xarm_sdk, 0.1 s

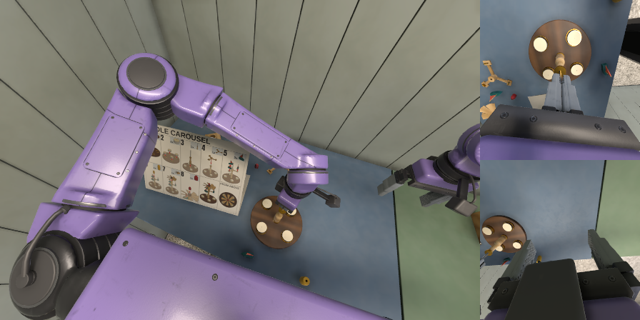R 421 -340 272, 0 0 -100, 0 -100 0, 94. L 340 -58 185, 0 0 -100, -94 35 0, 5. Base. Head 17 56. Camera 118 21 709, 53 16 -83, 29 -96 0
right.set_servo_cartesian([421.0, -340.3, 271.6, -180.0, -0.1, 0.1])
right.set_gripper_position(850)
left.set_servo_cartesian([340.0, -58.0, 184.8, -180.0, -0.1, -110.7])
left.set_gripper_position(48)
base.move(0.0, 0.0, 0.0)
head.move(17.0, 56.0)

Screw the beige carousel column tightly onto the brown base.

right.set_servo_cartesian([420.8, -340.5, 271.6, -179.9, -0.1, 0.1])
left.set_servo_cartesian([339.1, -59.0, 183.8, -180.1, 0.6, -143.7])
left.set_gripper_position(0)
